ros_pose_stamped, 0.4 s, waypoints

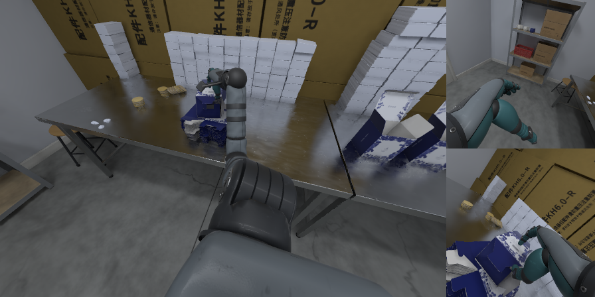R 299 -659 251, 29 -40 -87, 56 -67 49, 76, tips 14 19 122, 21 81 125, 4 139 114, -16 134 108, -35 118 92. L 451 57 309, 46 -60 -66, -81 -58 -3, 96, tips 15 12 123, 21 -106 124, 4 -106 125, -13 -107 122, -28 -104 102. Camera 77 -79 545, 20 -66 -72, -96 -29 0
right_pose: {position: {x: 0.2986, y: -0.6590, z: 0.2512}, orientation: {x: 0.910, y: 0.326, z: 0.070, w: 0.246}}
right_gripper: {position: 0.0760}
right_thumb: {thumb_x: 0.0136, thumb_y: 0.0192, thumb_z: 0.1221}
right_index: {index_x: 0.0207, index_y: 0.0815, index_z: 0.1252}
right_middle: {middle_x: 0.0037, middle_y: 0.1390, middle_z: 0.1139}
right_ring: {ring_x: -0.0157, ring_y: 0.1339, ring_z: 0.1081}
right_little: {little_x: -0.0351, little_y: 0.1178, little_z: 0.0918}
left_pose: {position: {x: 0.4510, y: 0.0566, z: 0.3093}, orientation: {x: 0.807, y: -0.423, z: 0.374, w: 0.175}}
left_gripper: {position: 0.0960}
left_thumb: {thumb_x: 0.0150, thumb_y: 0.0120, thumb_z: 0.1231}
left_index: {index_x: 0.0211, index_y: -0.1056, index_z: 0.1242}
left_middle: {middle_x: 0.0040, middle_y: -0.1062, middle_z: 0.1253}
left_ring: {ring_x: -0.0126, ring_y: -0.1069, ring_z: 0.1215}
left_little: {little_x: -0.0282, little_y: -0.1044, little_z: 0.1022}

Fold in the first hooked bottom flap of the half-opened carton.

right_pose: {position: {x: 0.2756, y: -0.7003, z: 0.2310}, orientation: {x: 0.871, y: 0.435, z: 0.088, w: 0.210}}
right_gripper: {position: 0.0756}
right_index: {index_x: 0.0207, index_y: 0.0812, index_z: 0.1252}
right_middle: {middle_x: 0.0037, middle_y: 0.1387, middle_z: 0.1142}
right_ring: {ring_x: -0.0155, ring_y: 0.1334, ring_z: 0.1082}
right_little: {little_x: -0.0344, little_y: 0.1185, little_z: 0.0914}
left_pose: {position: {x: 0.4514, y: 0.0560, z: 0.3090}, orientation: {x: 0.806, y: -0.423, z: 0.375, w: 0.175}}
